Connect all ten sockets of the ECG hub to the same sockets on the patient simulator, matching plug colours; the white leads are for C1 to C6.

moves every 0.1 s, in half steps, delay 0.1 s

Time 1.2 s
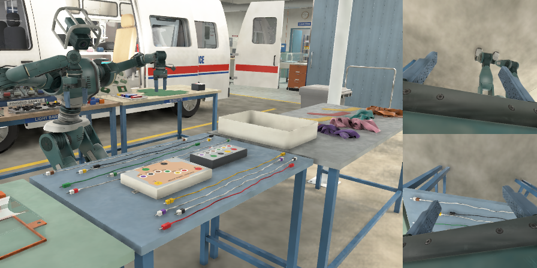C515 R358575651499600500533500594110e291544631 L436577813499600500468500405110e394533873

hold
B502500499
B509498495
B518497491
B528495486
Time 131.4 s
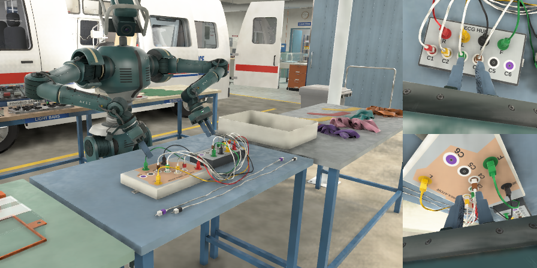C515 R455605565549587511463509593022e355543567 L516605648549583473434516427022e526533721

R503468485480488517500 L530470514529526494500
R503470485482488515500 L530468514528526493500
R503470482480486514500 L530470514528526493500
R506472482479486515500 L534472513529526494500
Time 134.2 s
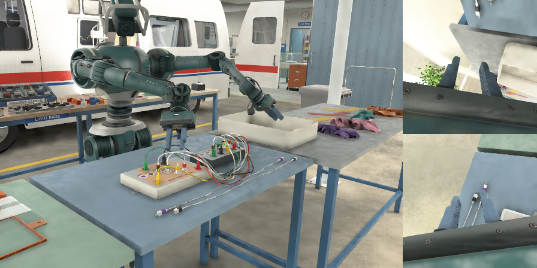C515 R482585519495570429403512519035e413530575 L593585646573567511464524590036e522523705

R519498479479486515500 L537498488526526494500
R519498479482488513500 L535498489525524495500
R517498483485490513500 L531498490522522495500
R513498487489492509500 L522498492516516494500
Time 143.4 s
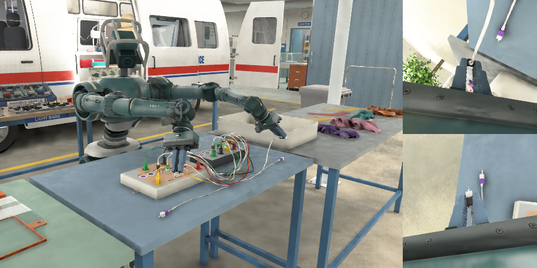C515 R484602515493580440410521539012e421561581 L595601634571569514445542572012e516560689

R497458518517514483500 L463458484472474507500
R493460519517514483500 L459460485474474506500
R490462522517516483500 L454464486474474506500
R485470528518514485500e467476483 L445472494474474506500
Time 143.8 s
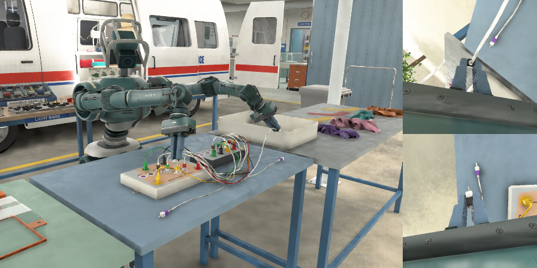C515 R483592519497588452419526552012e419556581 L586592630564576512430551550012e514554689

R480478535518514485500 L436478499472474507500
R474484540518516485500 L426482502472472507500
R471486543517516483500 L422486503472472507500e511476541
R470488546517514483500 L420486504474474506500
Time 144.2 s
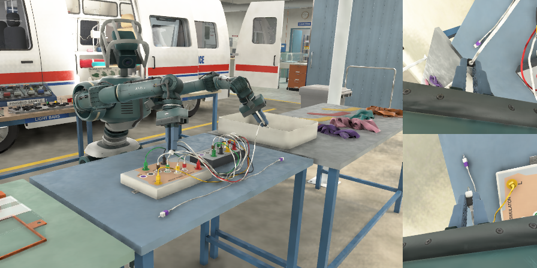C515 R478587527504593464429528565012e410552575 L571587630558581509420555523012e517549696

R470486546518514485500 L419488506474474506500
R472486544518514485500 L419488506472474507500
R473488543518514485500 L420488504472474507500
R472488544518514485500 L419486503472474507500
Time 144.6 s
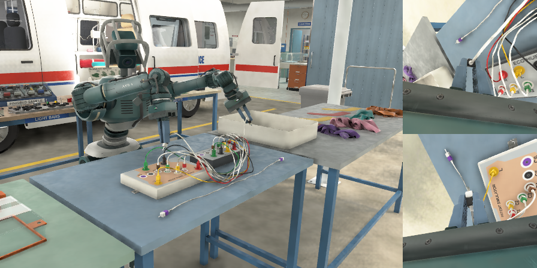C515 R472584537513596475441528576012e397553569 L553584632553585502415553496012e519545704

R472488544518514485500 L420488501472472507500e503490519
R471494543518514485500 L423494505472472507500e503490519
R471502543518516485500 L427502506474474506500
R472510542517516483500 L430510507474474506500
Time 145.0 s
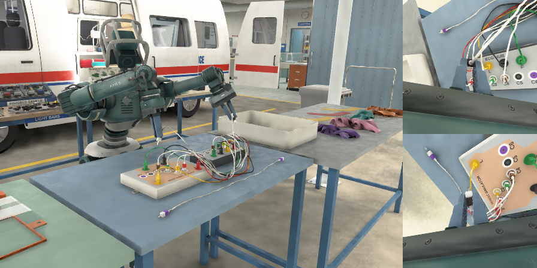C515 R465582547523596486453523585012e386555566 L536582633549587495416545468012e520543709

R472518539517514483500 L433516507472474507500
R471520540518514485500e436518496 L434520508472474507500
R471520540518514485500e436516499 L437522509472474507500
R474524537518514485500e440524500 L440524509472472507500
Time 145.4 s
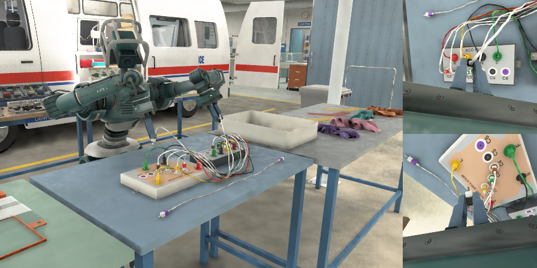C515 R459586556534594495466517592012e373560564 L521586635546588486423532444012e521545712

R477532535518514485500 L444528505472472507500
R484546524517514483500 L459544501474474506500
R493560514517512483500 L473558496475476505500e508526504
R501572504517512486500 L489568493477478506500
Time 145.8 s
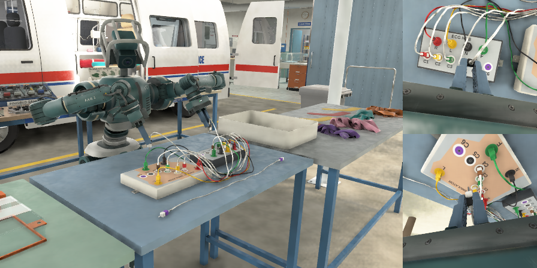C515 R455594562545589503478508597012e360566565 L510593636545586478435515425012e522549713

R506574501514512488500 L498570491478480505500
R506558498509508489500 L501556492484484503500
R503538497506506492500 L499536493488490502500
R500518500 L500516497
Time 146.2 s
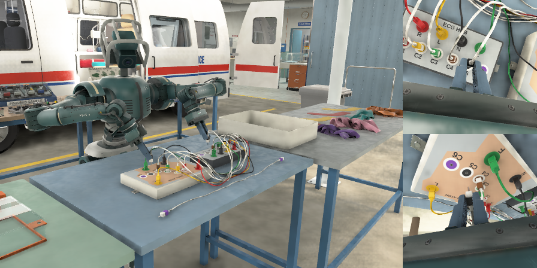C515 R456608562553584508485500599012e353572566 L509607634546584472446501416012e524557713

hold
L500500500
hold
hold
R500504500 L500506500
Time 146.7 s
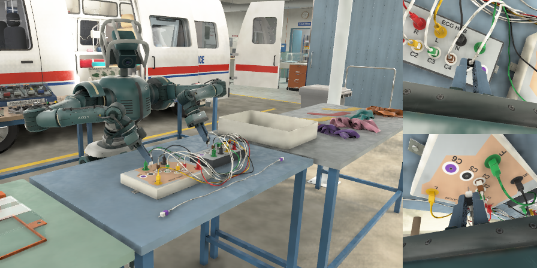C515 R456609563554584508486500599012e352573567 L509608634546584471447500415012e524559713

R500512500 L498512501
R499520498 L498520501
R499524498 L498524501
R499524498 L498526501
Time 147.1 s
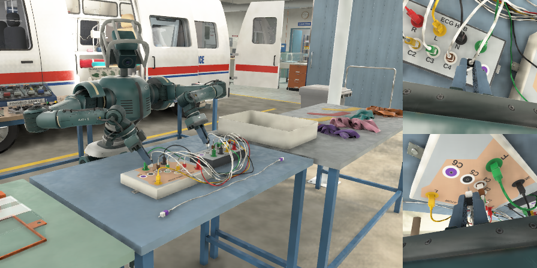C515 R455612563554584508486500599012e352573567 L509611634546584471447500415012e524560713

R500522500 L498524501
R500518500 L500518500
R500512500 L500512500
R500510500 L500508500
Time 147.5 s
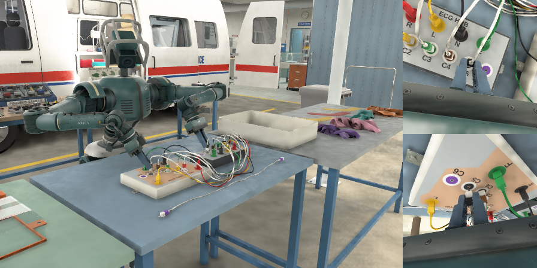C515 R455616563554584508486500599012e352575567 L509615634546584471447500415012e524563713

Le499492498
hold
hold
R502518499 L500516500
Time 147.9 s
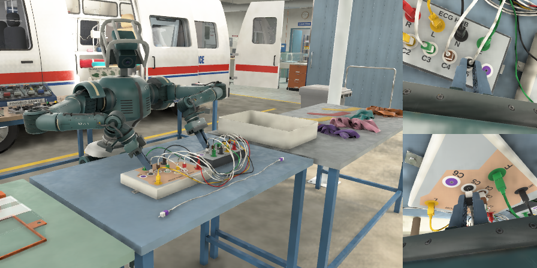C515 R455617563554584508486500599012e352575567 L509616634546584471447500415012e524562712

R502530499 L500528500
R502534499 L500532500
R502538499 L500536500
R502536499 L500536500
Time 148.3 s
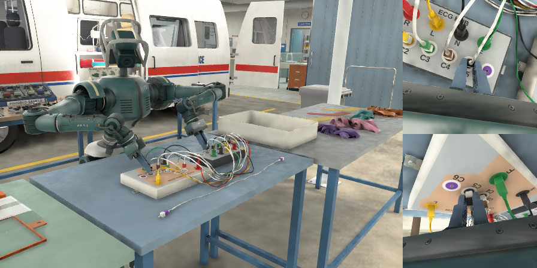C515 R455619563556583507486501599012e351576567 L509618634548582470447500415012e524563712

R502530499 L497528500
R502516499 L497512500
R502504499 L497500500
R502502499 L497498500
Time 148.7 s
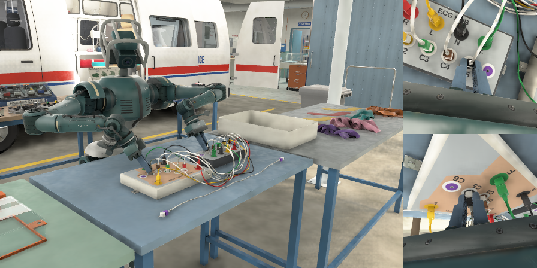C515 R455619563555583508486500599012e351576567 L509618634547583470447500415012e524564712

Re502492499
hold
hold
R500500500500500500500 L500500500500500500500
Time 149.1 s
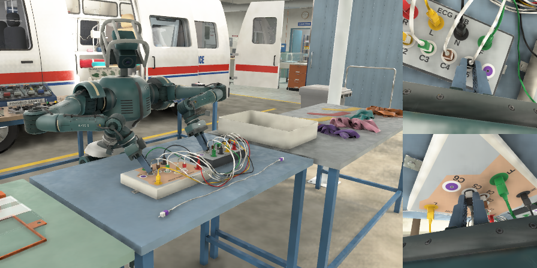C515 R455619563554584508486500599012e351575567 L509618634546584471447500415012e524563712

hold
hold
hold
R500500500500500500510 L500500500500500500510
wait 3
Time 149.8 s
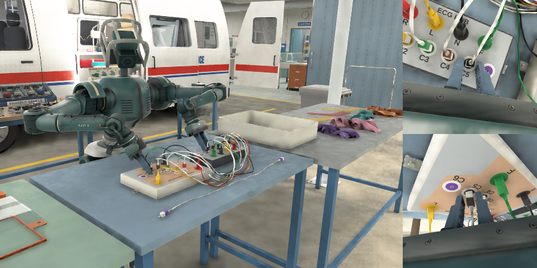C515 R455619563554584508486500599022e351575567 L509618634546584471447500415022e524563712

hold
R496492498 L494490502
R489482496 L488478507
R479468494498500501500 L483464511501502502500
R474456493498498504500 L482454515504504502500
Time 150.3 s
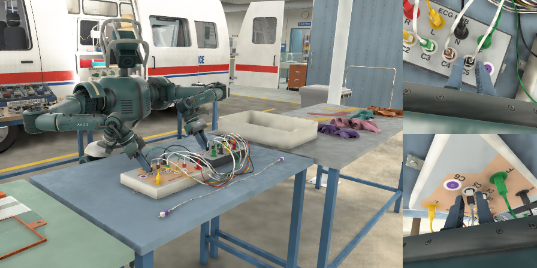C515 R454617562554584508486500599022e350574567 L508616635546584471447500415022e524562712

R478454492494494508500 L491454518511510501500
R485456489489490512500 L506460516517516499500
R494462487486486514500 L518466516523520499500
R499468483484484516500 L527470517527524498500
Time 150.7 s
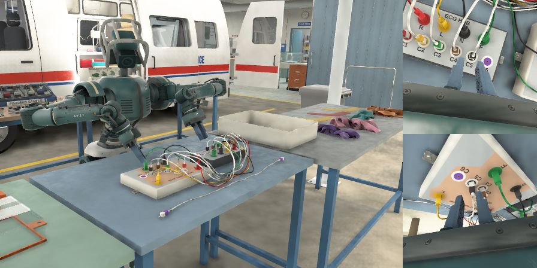C515 R450608560549587506482504598022e350571567 L506606638544586474441506420022e524557715

R502468483483484517500 L530470517527526498500
R502468483483486517500 L528470515527526498500
R502468483483486517500 L528470515527526498500
R500470482483484517500 L530470514527526498500
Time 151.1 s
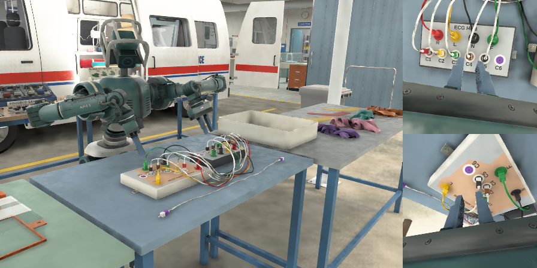C515 R450600557538593500469513594022e357568565 L512600642542589484427522436022e524552717

R502474480483484517500 L534474513527526498500e495480504
R505478478483486517500 L539480512527526495500e494480499
R511486473483486517500 L545490507527526495500
R516496469483486517511 L551496505527526498511
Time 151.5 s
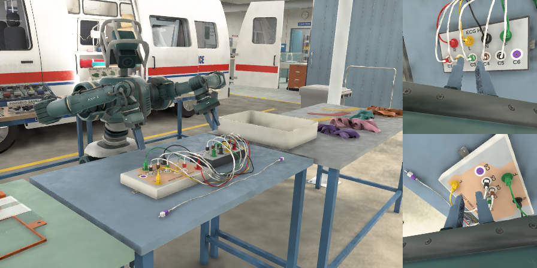C515 R450594552526596491457520588022e365564564 L520594645541591494417535457022e523548718

R519500466483484517500 L557500502527526498500
R519502463483484517500 L558502501527526498500
R519502463483486517500 L557502499527526498500
R519502463483486517500e542484504 L558502501527526495500
